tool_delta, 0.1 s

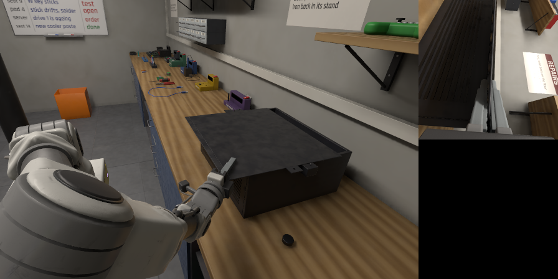R 81 391 558, 43 0 90, 0 -100 0, 3. Camera 562, 1 49 87, 100 -3 0

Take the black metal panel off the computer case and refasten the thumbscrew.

R500520500500500500497
